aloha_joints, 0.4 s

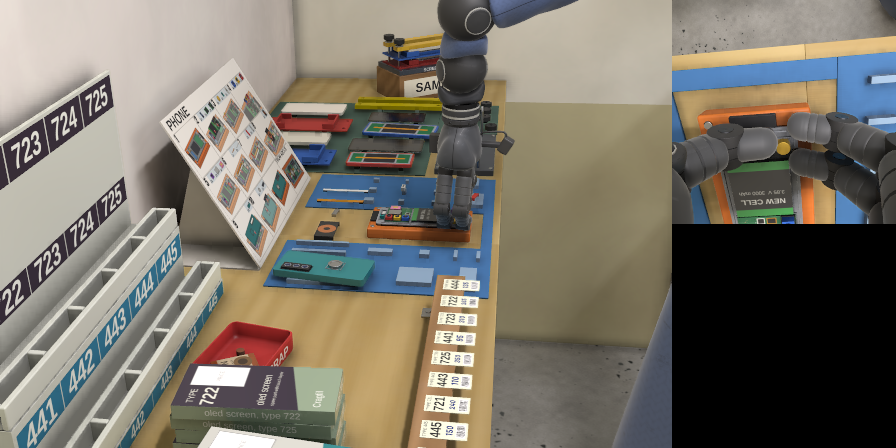R joints 119 49 -126 113 -71 10 34, 702 -340 25, 1 -1 -100, -44 90 -1, 7, tips 0 -17 159, 15 12 159, -15 15 160. Torso joints 550. Camera -144 774 657, 65 -64 -41, -71 -70 -4
[2.069, 0.853, -2.203, 1.975, -1.232, 0.182, 0.599, 0.05, 0.000, -0.017, 0.159, 0.015, 0.012, 0.159, -0.015, 0.015, 0.160, 0.550]

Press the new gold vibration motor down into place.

[2.071, 0.853, -2.202, 1.975, -1.233, 0.185, 0.599, 0.07, 0.000, -0.018, 0.159, 0.015, 0.015, 0.160, -0.015, 0.017, 0.160, 0.550]
